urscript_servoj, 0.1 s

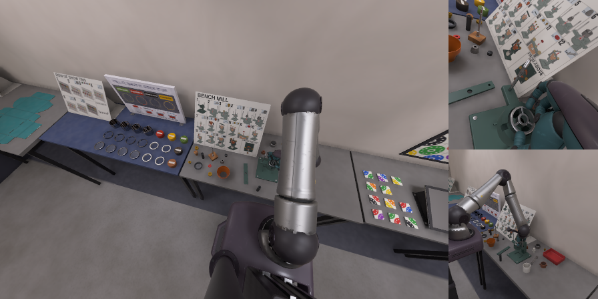R joints -9 62 -33 112 -78 -64 39, 454 0 925, -10 14 -98, 69 72 3, 24, tips 16 20 106, 16 74 108, 6 45 65, -10 41 58, -22 41 52. Torso joints 845. Base. Camera 9 172 1716, 50 14 -85, 26 -97 0
servoj([-0.1601, 1.0804, -0.5721, 1.9579, -1.3599, -1.1224, 0.6720])
rq_move(192)
set_thumb([0.016, 0.020, 0.106])
set_index([0.016, 0.074, 0.108])
set_middle([0.006, 0.045, 0.065])
set_ring([-0.010, 0.041, 0.058])
set_little([-0.022, 0.041, 0.052])
set_torso([0.845])
set_base([0.000, 0.000, 0.0000])

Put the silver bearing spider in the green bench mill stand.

servoj([-0.1569, 1.0879, -0.5674, 1.9555, -1.3531, -1.1238, 0.6650])
rq_move(232)
set_thumb([0.016, 0.023, 0.105])
set_index([0.016, 0.069, 0.106])
set_little([-0.021, 0.040, 0.052])
